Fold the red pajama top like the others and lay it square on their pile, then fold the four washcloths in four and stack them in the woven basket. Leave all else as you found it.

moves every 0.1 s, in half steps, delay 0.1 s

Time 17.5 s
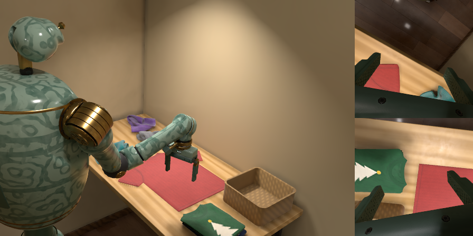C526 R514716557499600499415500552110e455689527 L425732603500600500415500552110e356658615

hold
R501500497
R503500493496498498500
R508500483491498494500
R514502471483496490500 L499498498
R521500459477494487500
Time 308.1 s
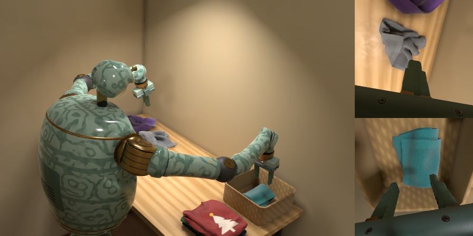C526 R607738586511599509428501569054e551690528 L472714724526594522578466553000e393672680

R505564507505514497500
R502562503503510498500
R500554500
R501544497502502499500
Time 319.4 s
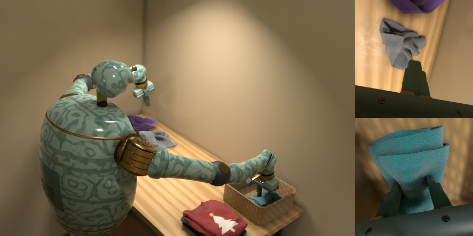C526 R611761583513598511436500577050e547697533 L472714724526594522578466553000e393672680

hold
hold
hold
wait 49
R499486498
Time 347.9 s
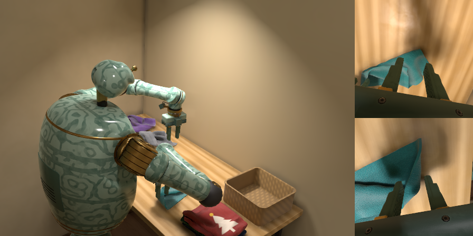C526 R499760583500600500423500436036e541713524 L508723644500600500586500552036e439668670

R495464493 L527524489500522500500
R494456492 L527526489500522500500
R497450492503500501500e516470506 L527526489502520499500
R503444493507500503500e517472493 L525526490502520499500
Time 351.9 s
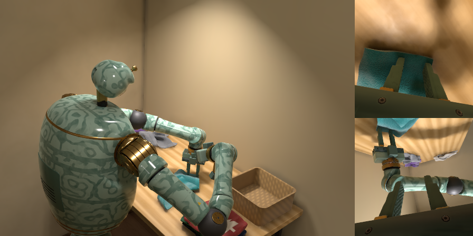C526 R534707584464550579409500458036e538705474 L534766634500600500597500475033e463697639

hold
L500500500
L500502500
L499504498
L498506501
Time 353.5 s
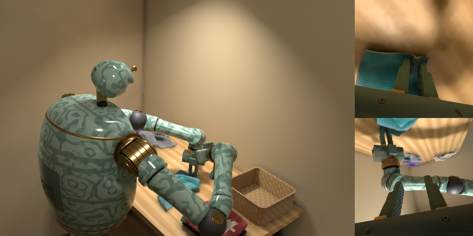C526 R534707583464550579409500458036e538705474 L534767634500600500597500475014e463698638

L497506499500500500493
L498506501500500500493
hold
hold
hold
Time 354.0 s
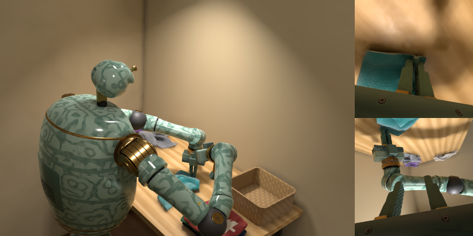C526 R534707583464550579409500458036e538705474 L534767634501600500597499475006e463698639

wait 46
L498496501500498500500
L497484502500496500500
L498472501502496499500
L497462499502494499500
L498454501502494499500
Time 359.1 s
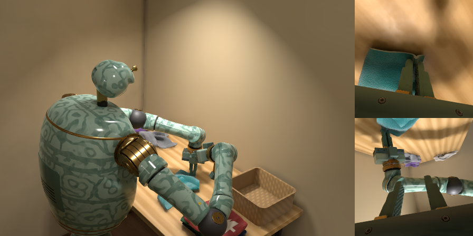C526 R534707584464550579409500458036e538705474 L534764634501600501597499477006e462697641

L498450501502494499500
L497444502503492498500
L497438502502492496500
L496434505502490496500
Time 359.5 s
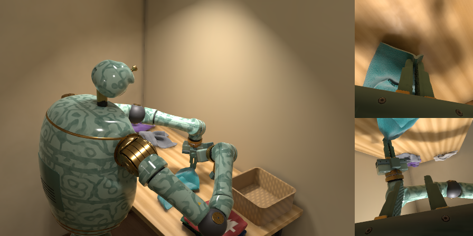C526 R534707584464550579409500458036e538705474 L534753634503600503598498482006e461692646

L495430503502486496500
L493428505502484496500
L493428507501482494500
L492426510503482493500e488450525
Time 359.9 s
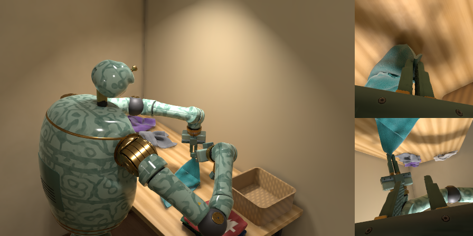C526 R534707584464550579409500458036e538705474 L533738635506600505600495492006e459684651

L490426510503482493500
L490428510503482493500
L490428510503482493500
L488428511503482493500
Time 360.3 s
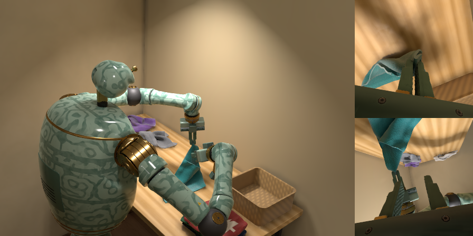C526 R534707584464550579409500458036e538705474 L531721638511599508599489506006e456673656

L489428512503482493500
L488428511501482494500
L488428511501482494500
L490428510503480493500
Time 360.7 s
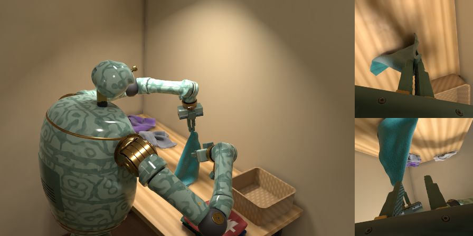C526 R534707584464550579409500458036e538705474 L528705640515598511597483519006e453663659

L490428507502480492500
L490428507500480493500
L488428508500480493500
L488428508500480490500
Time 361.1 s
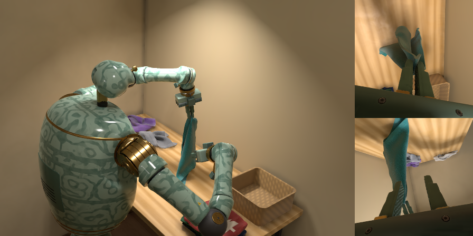C526 R534707584464550579409500458036e538705474 L526689642518597515591478534006e450652660

L488428508500480490500
L490430507500480493500
L492436506500482493500
L492442506500484493500
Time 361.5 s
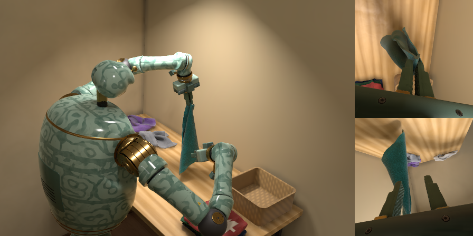C526 R534707584464550579409500458036e538705474 L523674644522596518583472547006e446641658

L492448506500486493500
L492454506499488496500
L492460503499488496500
L494468502499490496500
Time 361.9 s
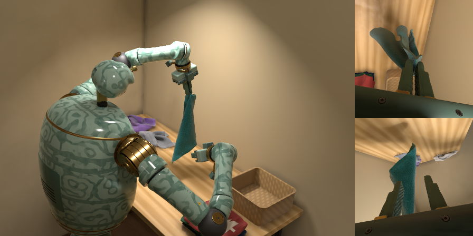C526 R534707584464550579409500458036e538705474 L522662645525595520576468556006e444634656

L496474501501494497500
L497486502502496499500
hold
hold
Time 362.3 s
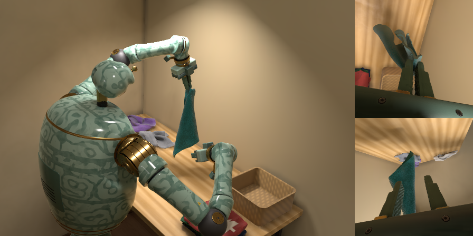C526 R534707584464550579409500458036e538705474 L521657645526594522572466560006e443631655

hold
hold
hold
hold
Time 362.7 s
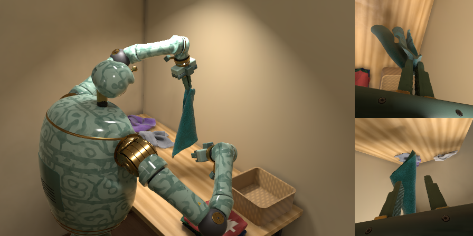C526 R534707584464550579409500458036e538705474 L521657645526594522572466560006e443631655

hold
hold
L499498498
hold
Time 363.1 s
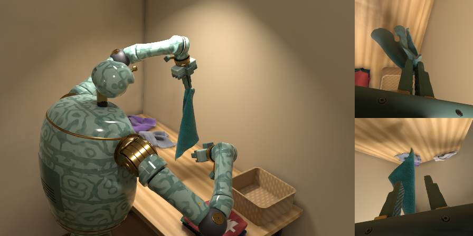C526 R534707584464550579409500458036e538705474 L521657645526594522572466560006e443631655

hold
hold
hold
hold
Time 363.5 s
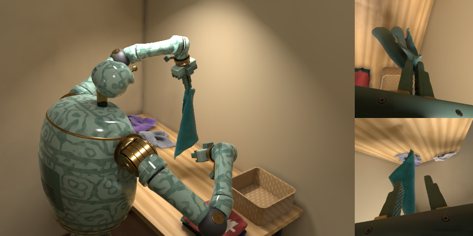C526 R534707584464550579409500458036e538705474 L521657645526594522572466560006e443631655

hold
hold
hold
hold
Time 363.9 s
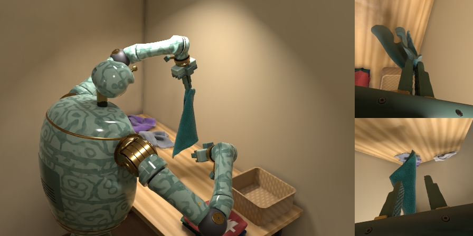C526 R534707584464550579409500458036e538705474 L521657645526594522572466560006e443631655

hold
hold
hold
hold
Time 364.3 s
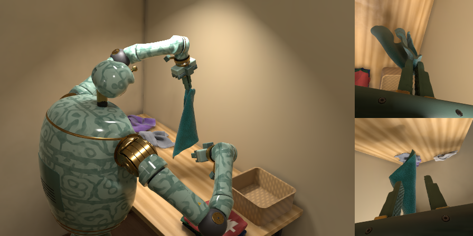C526 R534707584464550579409500458036e538705474 L521657645526594522572466560006e443631655

hold
hold
hold
hold
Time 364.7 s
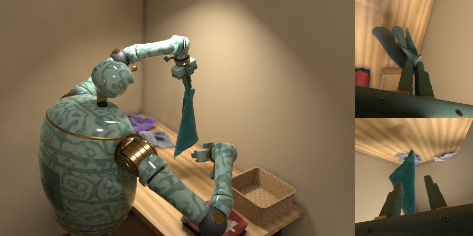C526 R534707584464550579409500458036e538705474 L521657645526594522572466560006e443631655

hold
hold
hold
hold
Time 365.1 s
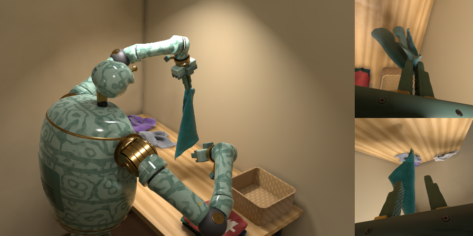C526 R534707584464550579409500458036e538705474 L521657645526594522572466560006e443631655

hold
hold
hold
hold
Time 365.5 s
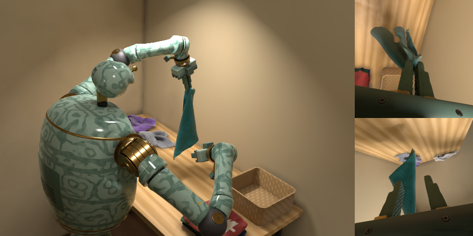C526 R534707584464550579409500458036e538705474 L521657645526594522572466560006e443631655

hold
hold
hold
hold
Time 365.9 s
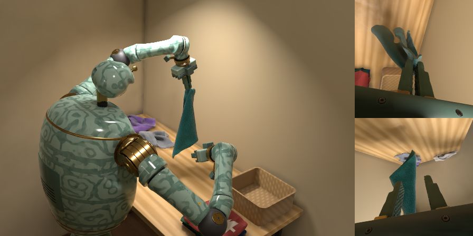C526 R534707584464550579409500458036e538705474 L521657645526594522572466560006e443631655

hold
hold
hold
hold
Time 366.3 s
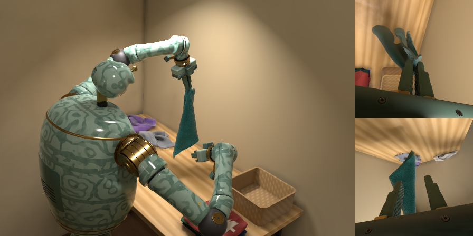C526 R534707584464550579409500458036e538705474 L521657645526594522572466560006e443631655

hold
hold
hold
hold
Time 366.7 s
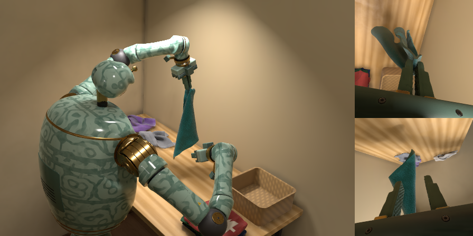C526 R534707584464550579409500458036e538705474 L521657645526594522572466560006e443631655

R498500501 L500498500500504500500
R497498502 L500498500500508500500
R495498503500498500500 L497498499499510498500
R495498503 L497498499499512498500
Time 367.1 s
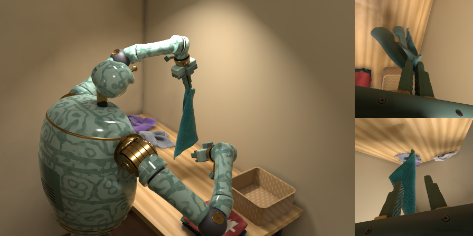C526 R533707584464550579409500458036e538705474 L521657645526594521574466558006e443631655

R496498505 L497498499500514500500
R496500505 L499498498500516500500
R496500505 L499498498500518500500
R495498506500498500500 L499498498500520500500
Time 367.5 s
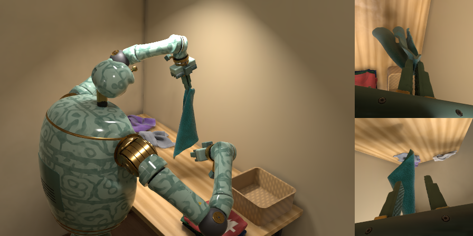C526 R533707585463550578410500457036e538706476 L521656645529594518580466550006e442633657

R496498508 L497496499500522500500
R496498508 L497496499500524500500
R494498509500498500500 L499498498500524500500
R494498509 L499498498499526498500
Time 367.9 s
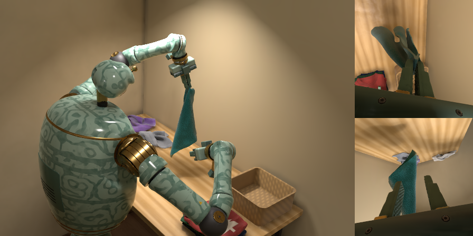C526 R532707587462550578410500457036e539707478 L521656645531594513587466536006e441635659

R496498508 L499498498499526498500
R493498507 L497500499500524500500
R493498507500498500500 L497498499500524500500
R494498509 L497498499500526500500
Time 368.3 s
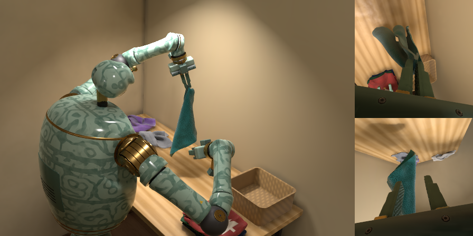C526 R531707589462550578410500456036e540707480 L520656645534594506592466518006e441639661

R494500509500498500500 L498500501500526500500
R494498509 L498500501500526500500
R496498508 L497498499500526500500
R495498506500498500500 L498498497500526500500
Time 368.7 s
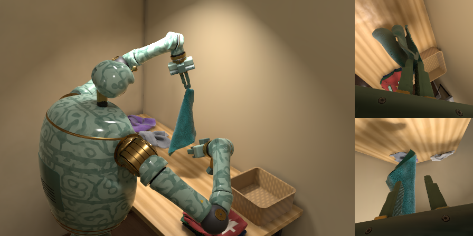C526 R530707591460550577411500454036e540708483 L520656645534594499594466499006e442642662

R493498507 L499500498500524500500
R494498509 L498500501500524500500
R494498509502498499500 L497500499500526500500
R494498509 L497498499500526500500
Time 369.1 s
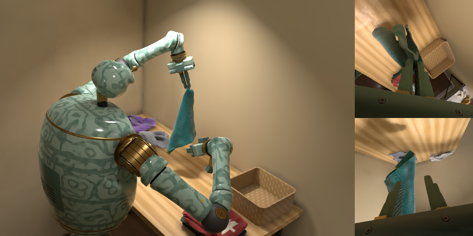C526 R528706593460550576411500454036e541709485 L520656645533594493592466481006e442644662

R496500508 L497498499500526500500
R495500506 L499498498500526500500
R493498507500498500500 L499500498500524500500
R494498509 L497500499500526500500
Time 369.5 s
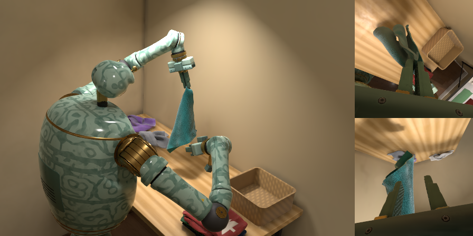C526 R527706595459550576412500453036e541710487 L520656645531594486586466463006e444645662

R496498508500498500500 L497500499500526500500
R496498508 L497498499500524500500
R495498506 L497498499500522500500
R495498506500498500500 L497498499499520498500
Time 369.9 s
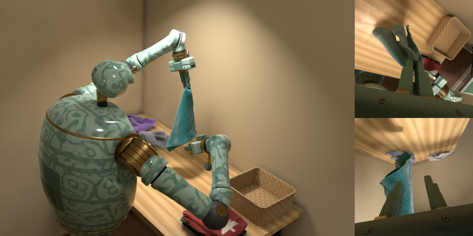C526 R526706597458550576413500451036e542710490 L520656645528594480577466447006e445646661

R495498506 L500500500499518498500
R495498506 L500500500502516499500
R496498505 L499498498500514500500
R497498502 L497498499500514500500
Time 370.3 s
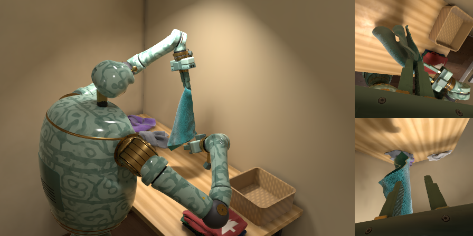C526 R525706598457550575413500451036e542710492 L520656645526594476569465436006e447647661

R497500502 L498498501500512500500
R497500502 L498500501500508500500
hold
L499498498
